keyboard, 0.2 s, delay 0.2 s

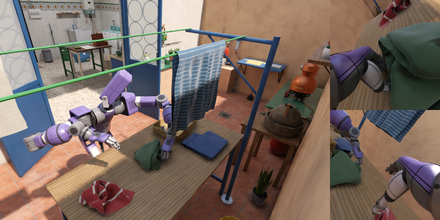R -295 773 869, 42 91 -5, 90 -42 -10, 96, tips 15 -12 123, 21 106 124, 4 106 125, -13 107 122. L 36 965 1016, 0 100 0, 37 0 93, 40, tips 15 -19 124, 21 -74 125, 4 -74 125, -12 -75 122. Base. Camera 995, 2 50 87, 100 -4 0

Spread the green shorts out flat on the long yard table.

L> f4
